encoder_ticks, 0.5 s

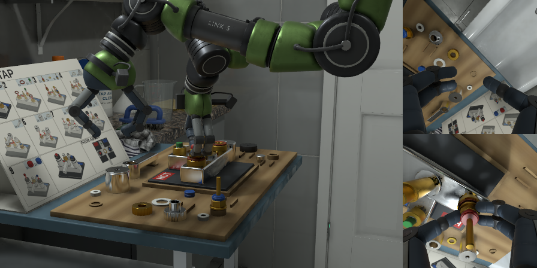R joints -45 18 70 -39 -93 -83, 475 72 83, 0 1 -100, -60 80 1, 19, tips 0 -20 129, 12 17 130, -12 17 130. L joints 5 6 100 -23 -72 -145, 549 304 164, 0 0 -100, 77 64 0, 38, tips 0 28 129, 12 -27 131, -12 -27 131. Torso joints 821. Base. Camera 52 1174 379, 34 -92 -21, -94 -35 0
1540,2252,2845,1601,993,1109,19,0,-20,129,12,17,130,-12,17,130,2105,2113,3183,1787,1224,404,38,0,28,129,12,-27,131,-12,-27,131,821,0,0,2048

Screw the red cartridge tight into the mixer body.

1556,2329,2728,1671,823,1395,22,0,-21,128,12,18,130,-12,19,130,2105,2112,3183,1788,1223,403,38,0,28,129,12,-27,131,-12,-27,130,821,0,0,2048
